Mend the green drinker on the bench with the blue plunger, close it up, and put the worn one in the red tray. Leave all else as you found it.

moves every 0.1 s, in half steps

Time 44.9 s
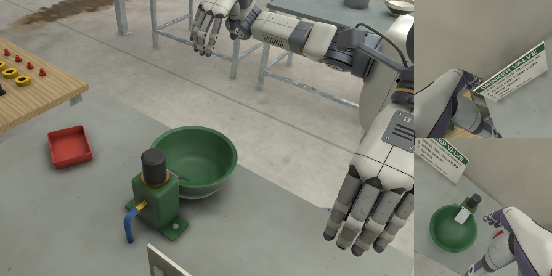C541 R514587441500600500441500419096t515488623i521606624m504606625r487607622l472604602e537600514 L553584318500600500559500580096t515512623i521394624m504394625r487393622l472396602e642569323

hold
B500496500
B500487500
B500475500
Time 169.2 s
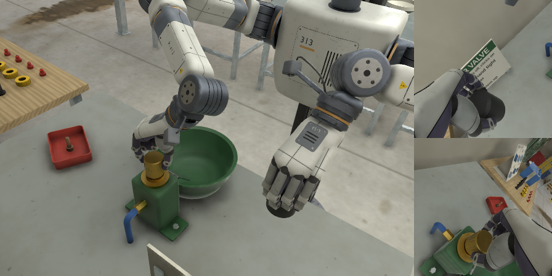C541 R478632382499600500403499523026t515519625i514574626m507545563r490542556l478542551e479562452 L540609345500600500572500569048t515487624i521425625m504424625r488432622l472430610e639576345

R500500500499386498500t500495500i501505500m500499504r500499502l500499502e456492592
R500500500500384500500t500496500i500503500m500499507r500498506l500499503
R501500502500384500500t500499500m500498507l501498506
R501500502500386500500m500500506e462528596
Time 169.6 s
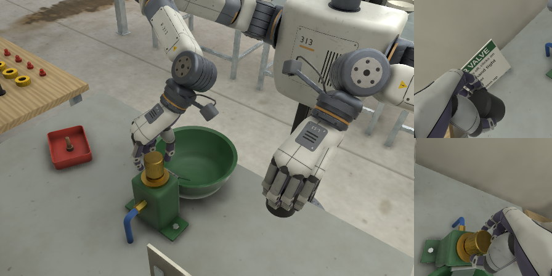C541 R478632382500600500412500453031t515515624i515578626m507543568r490541560l478541553e469563472 L540609345500600500572500569048t515487624i521425625m504424625r488432622l472430610e639576345

R498502501499392498500m500500505r500500502l500500503
R500500500499406498500r500500502l500500502
R498500501497416499500r500500502e486528547
R500500500497420499500r500500502
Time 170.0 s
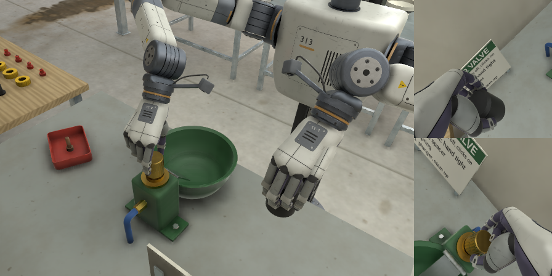C541 R478632382500600500474500403030t515516624i515578626m507543573r490540564l478540558e464569485 L540609345500600500572500569048t515487624i521425625m504424625r488432622l472430610e639576345

R497500499500422500500r500500502l501500501
R497500499500422500500r500500502e487554500
R499502498500418500500e487576485
R498502501500412500500l500499501e490594470
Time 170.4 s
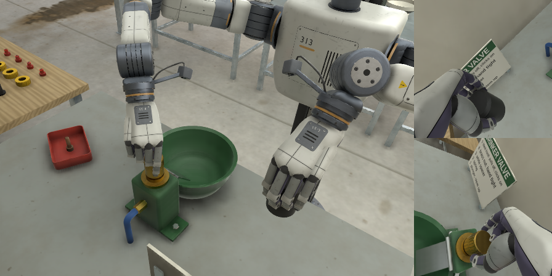C541 R478632382500600500530500405030t515516624i515578626m507543574r490540566l479540559e462580486 L540609345500600500572500569048t515487624i521425625m504424625r488432622l472430610e639576345

R498502501500404500500e499584446
R498502501500394500500
R502500499500386500500t500505500i500495500
R502500499500384500500
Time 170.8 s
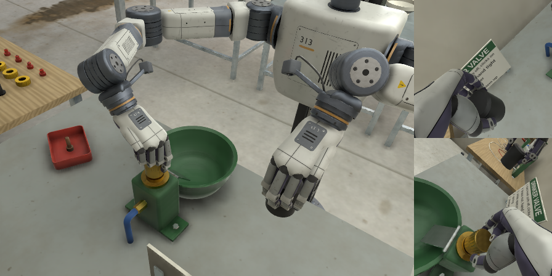C541 R478632382500600500587500450029t515516624i515578626m507543574r490540566l478539560e464592471 L540609345500600500572500569048t515487624i521425625m504424625r488432622l472430610e639576346

R502500499500418500500t500505500i500495500
R501498497501502502500i500496500e501492504
R500498500501578504500t502521495i503480495m500500499r500500498l501501498e474488576
R499498504501612502500t504539486i506464485m500500497r500500497
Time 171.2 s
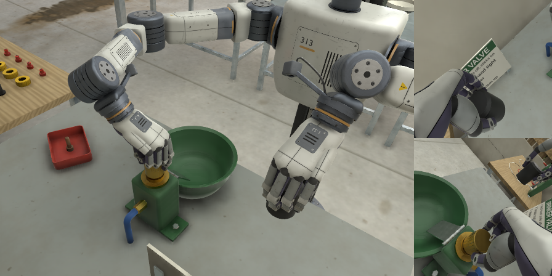C541 R478632382500600500591500458023t514520624i515572626m507543573r490540566l479539559e465592468 L540609345500600500572500569048t515487624i521425625m504424625r488432622l472430610e639576345

R499498504500614500500t506544482i507459481l501500497e478478600
R501498502498604501500t506536487i506464486m500500497r500500497l501500497
R502498499498596501500t506531490i506469489m500500497r500500497e494462559
R502498499498588501500t504523494i504477493m500500497l501500498
